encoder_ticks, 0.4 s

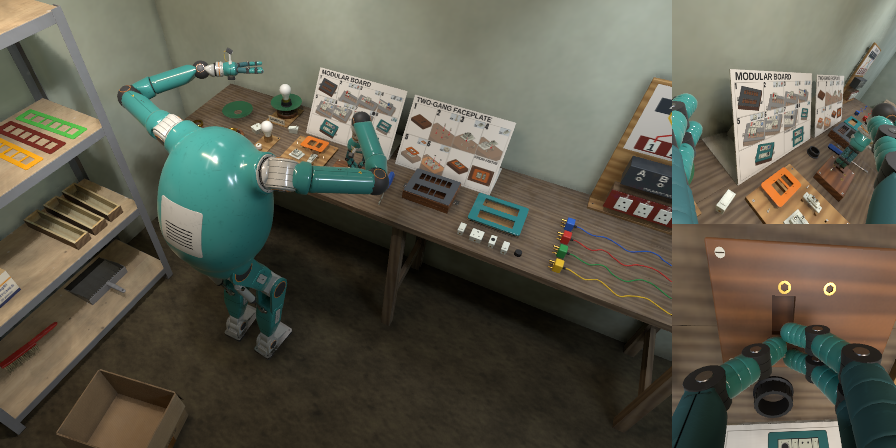R joints 63 64 -37 102 79 -96 -54, 494 -276 879, 2 8 -100, -14 99 7, 0, tips 0 -7 145, 12 6 146, -12 6 147. L joints 35 88 -7 118 133 -17 71, 533 214 1163, 64 -76 -7, -70 -62 35, 126, tips 0 75 145, 12 -74 147, -12 -74 147. Torso joints 445. Base. Camera -862 -991 2171, 58 35 -73, 51 -86 0
2765,2781,1629,3203,2949,953,1439,0,0,-7,145,12,6,146,-12,6,147,2446,3054,1966,3393,3564,1856,2853,126,0,75,145,12,-74,147,-12,-74,147,445,0,0,2048

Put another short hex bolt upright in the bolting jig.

2760,2780,1627,3205,2943,959,1438,0,0,-5,144,12,6,146,-12,4,146,2446,3053,1966,3392,3564,1856,2853,126,0,75,146,12,-74,147,-12,-74,147,445,0,0,2048
